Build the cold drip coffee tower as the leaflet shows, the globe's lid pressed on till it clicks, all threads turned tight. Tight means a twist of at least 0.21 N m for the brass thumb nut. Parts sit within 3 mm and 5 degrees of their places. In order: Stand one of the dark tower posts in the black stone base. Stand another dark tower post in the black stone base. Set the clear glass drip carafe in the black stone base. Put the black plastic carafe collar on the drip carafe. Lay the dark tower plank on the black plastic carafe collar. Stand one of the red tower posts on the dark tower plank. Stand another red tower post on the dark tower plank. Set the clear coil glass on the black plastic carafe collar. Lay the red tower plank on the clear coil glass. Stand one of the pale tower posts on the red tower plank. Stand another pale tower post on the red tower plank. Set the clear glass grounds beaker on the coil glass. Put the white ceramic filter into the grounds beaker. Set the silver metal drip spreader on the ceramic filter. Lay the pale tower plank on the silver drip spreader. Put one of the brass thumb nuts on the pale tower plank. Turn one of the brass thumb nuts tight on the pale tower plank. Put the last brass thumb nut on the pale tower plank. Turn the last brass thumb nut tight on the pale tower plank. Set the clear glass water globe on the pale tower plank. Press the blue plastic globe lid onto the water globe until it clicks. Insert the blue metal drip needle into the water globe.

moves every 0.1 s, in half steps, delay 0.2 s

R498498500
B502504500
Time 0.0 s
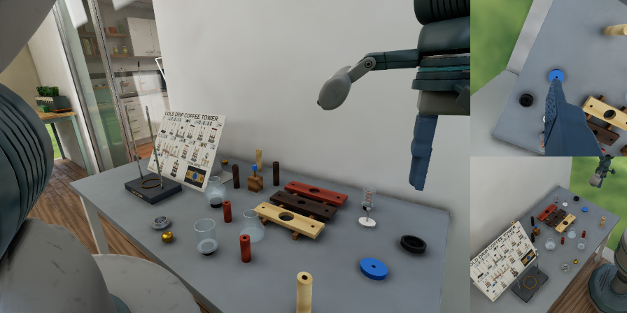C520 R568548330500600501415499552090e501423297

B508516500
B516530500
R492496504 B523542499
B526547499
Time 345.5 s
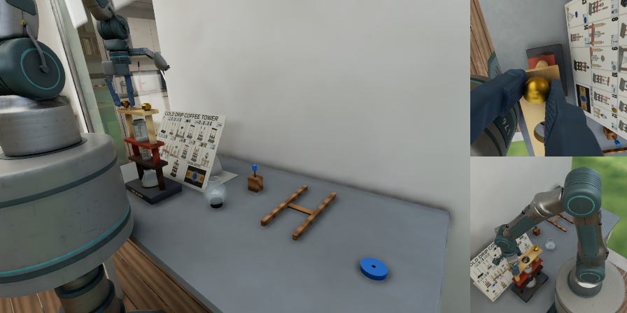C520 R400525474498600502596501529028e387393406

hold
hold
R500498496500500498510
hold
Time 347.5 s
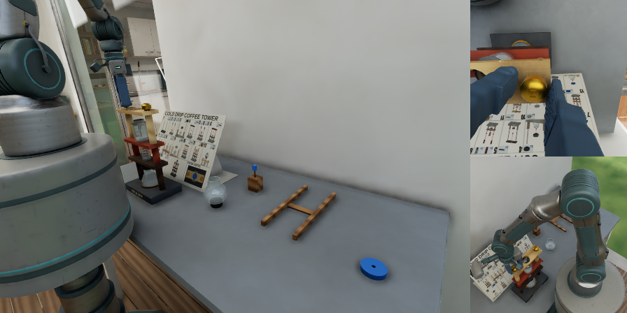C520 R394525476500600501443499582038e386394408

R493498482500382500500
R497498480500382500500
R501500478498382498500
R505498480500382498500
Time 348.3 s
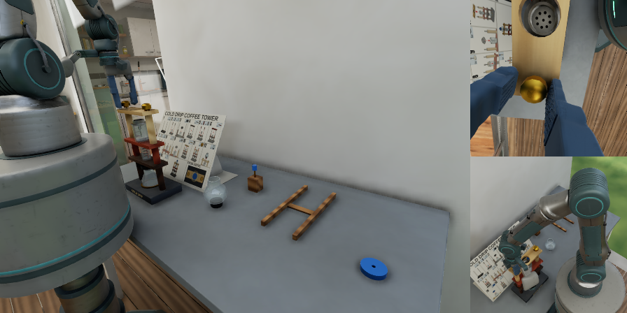C520 R393525470499600502426501433038e385392403

R516498493500380498500
R518498495500382498500
R518498499500382498500
R516498505500382498500
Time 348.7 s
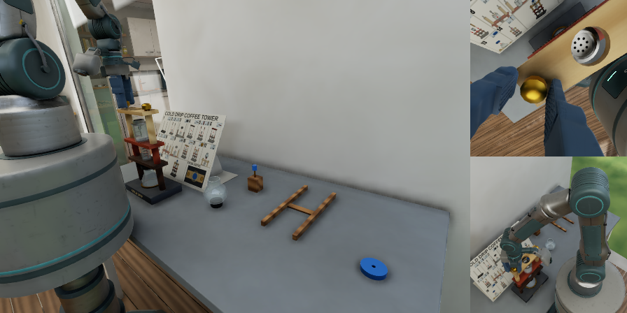C520 R397525468499600501502502400038e385392402

R514498507500392498500
R510498507500410498500
R504498506502438498496
R498498502502470500500
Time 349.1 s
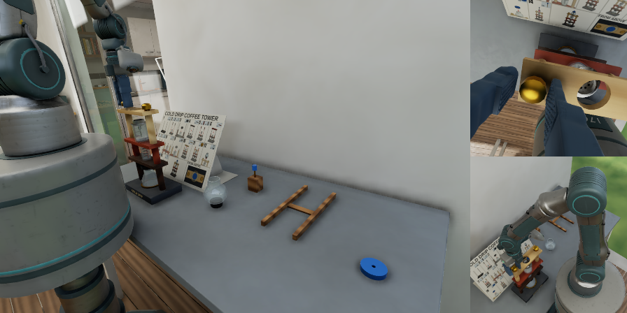C520 R400525470499600501573501432038e386393403

R496498500500494500493
hold
R498498500500500500489
R498496498502500500500
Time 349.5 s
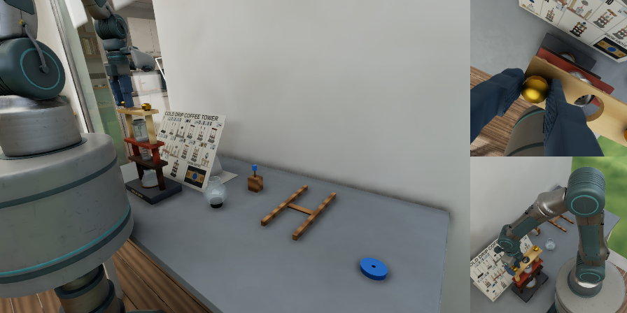C520 R400525471499600501585501447031e387393404

hold
hold
R498496496500516500500
R496496494500542500500
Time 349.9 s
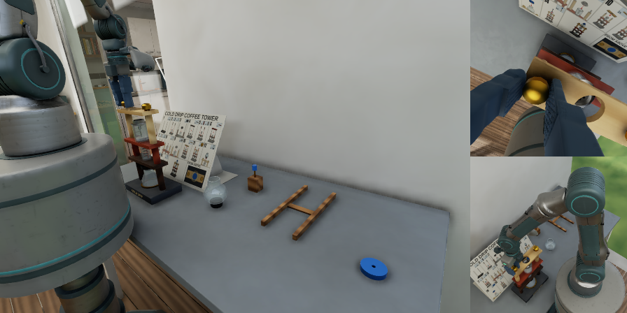C520 R400525471499600501585501447028e387393404

R493496490500574502500
R489496491500598502500
R487496491500614502500
R486496495500618502500
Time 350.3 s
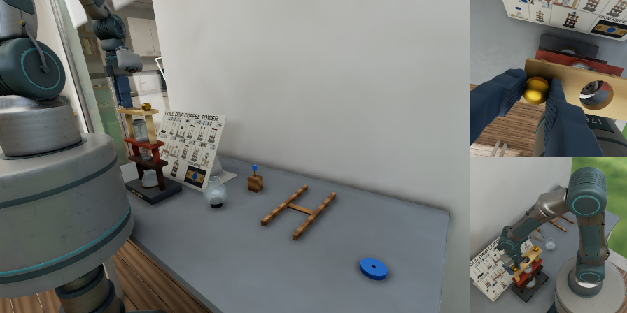C520 R399525470500600501560501420028e386393404

R486496497500618504500
R486496501500618504500
R486496505500620504500
R488496507500620502500
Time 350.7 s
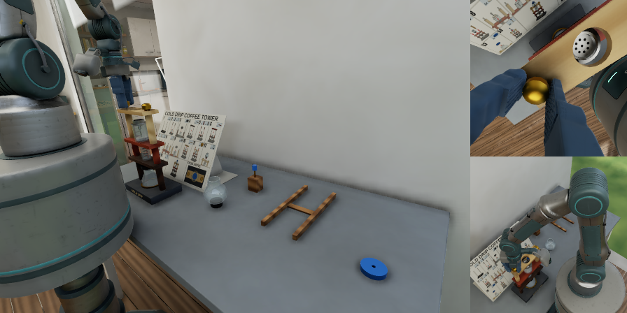C520 R396525469500600501480501402028e385393403

R490496509502618502500
R493496510502618502500
R497496512502618504500
R499496514502620502500
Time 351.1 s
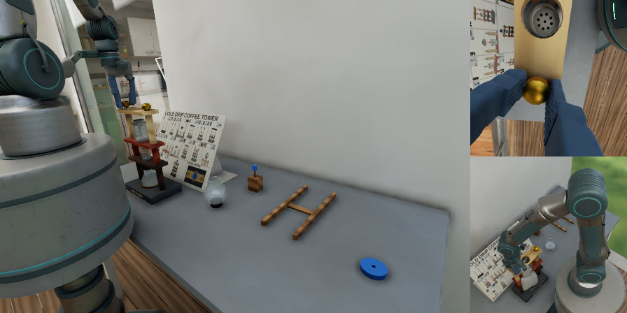C520 R394525471500600501413500451028e385393404

R503496514502620502500
R505496512502618502500
R509496512502618502500
R511496509502620502500
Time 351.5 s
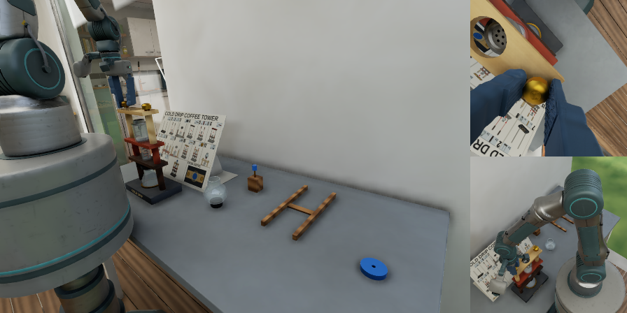C520 R393525474500600500406500534028e385393406

R514496507502620502500
R514496503502618502500
R516496499502618500500
R516496497502618500500
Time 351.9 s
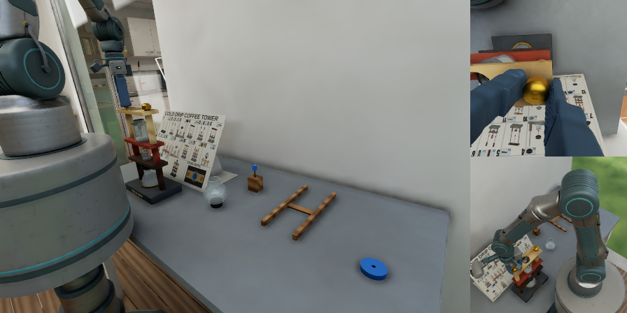C520 R395525476499600500464500593028e386394409

R516496493502618500500
R516496491502618500500
R513496487500618500500
R511496485500618498500
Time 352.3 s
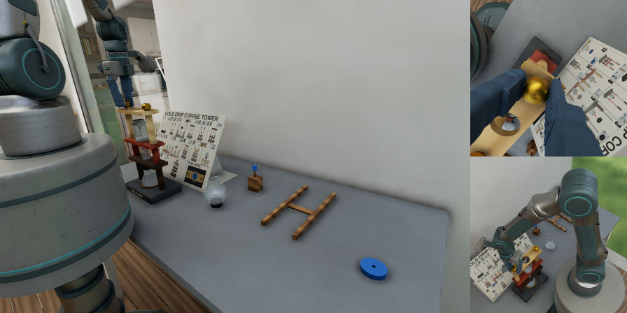C520 R398526476498600501546500589028e387394409

R507496484500608498500
R505496486500590500500
R501496488500562500500
R502496492498528500500
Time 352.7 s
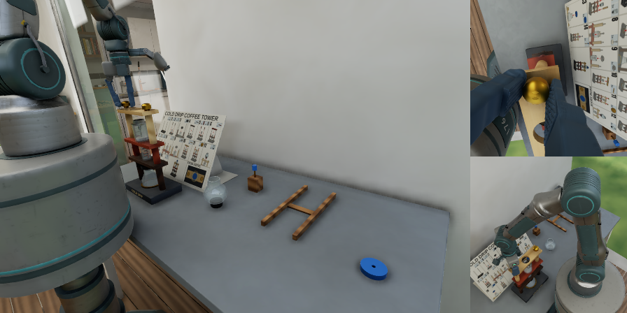C520 R400526474499600502596501528028e387393407

hold
R500496496
hold
R500496496500500500510
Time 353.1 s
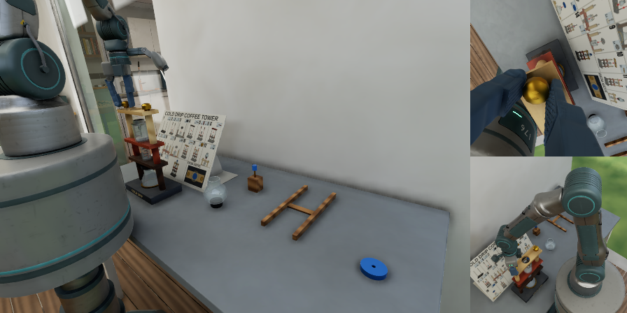C520 R400526473499600501600501509028e387393406

hold
hold
hold
R500498500500484500500
R502498504500456500500
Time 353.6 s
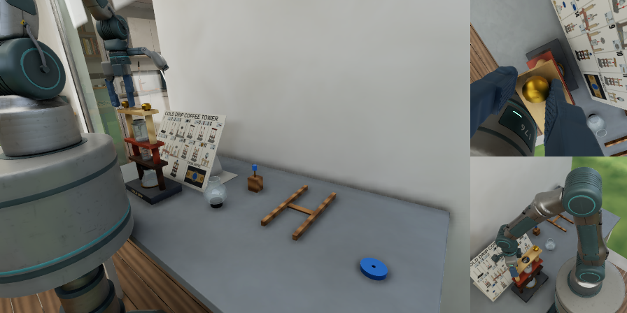C520 R400525473499600501600501508038e387393406

R503498510500426500500
R497498514502400498500
R491498513502386498500
R486498509500382498500
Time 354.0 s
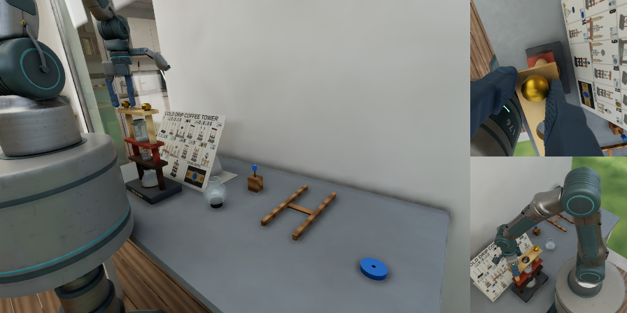C520 R401525474499600501593501536038e387394408

R484498507500382500500
R484498505500380500500
R482496499502380500500
R482496495502382500500
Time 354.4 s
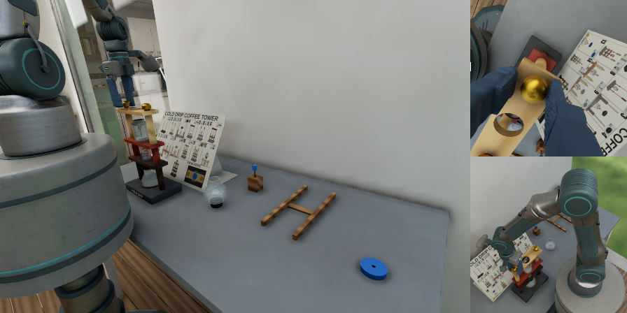C520 R398525477500600501536500593038e387394409

R483498491500382500500
R485498489500380500500
R487498487500380500500
R491498482500382500500
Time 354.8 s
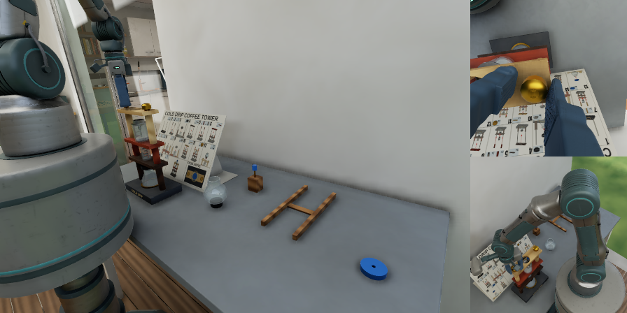C520 R395525476500600501453499588038e386394408

R493498480500382500500
R497498480500382500500
R501498480500380500500
R505498480500380498500
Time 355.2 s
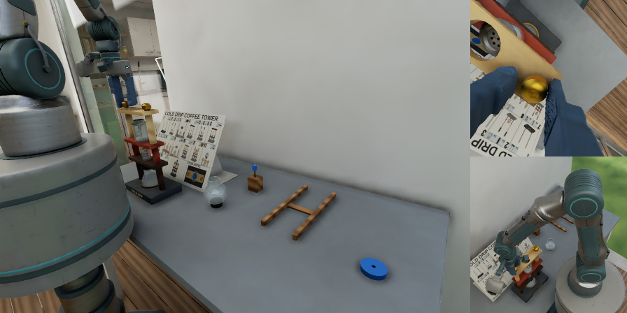C520 R393525474500600502403499522038e385393406

R509498482500382498500
R511498483498382498500
R513498487498382498500
R515498489500380498500
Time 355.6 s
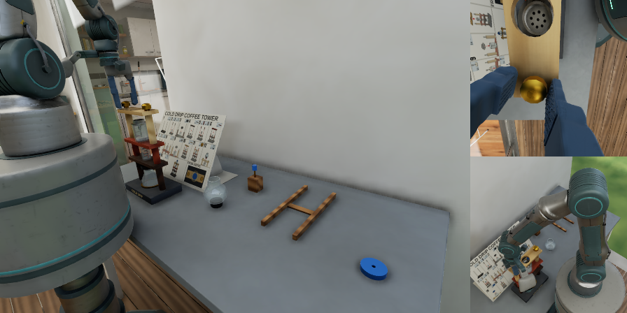C520 R393525470499600502419500441038e385393403

R518498493500380498500
R518498497500380498500
R516498501500382498500
R516498505500382498500
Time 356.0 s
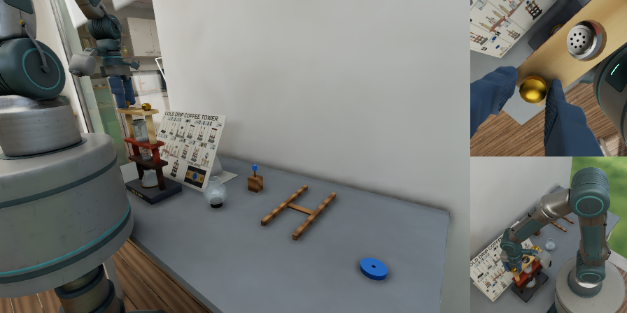C520 R396525468499600501492501400038e386392402

R514498507502390498500
R510498505502408498500
R504498504500438498496
R498498502500472498500
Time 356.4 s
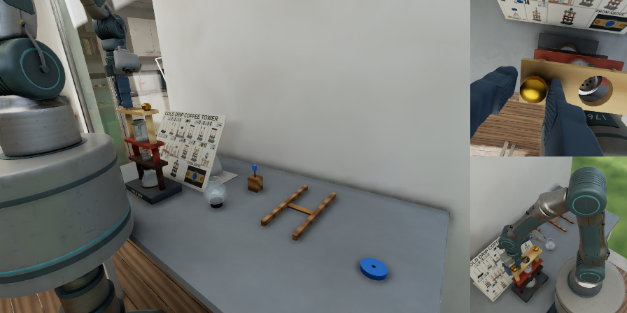C520 R400525470498600501568502427038e387393404

R496498502500494500493
hold
R498498498502502500489
hold
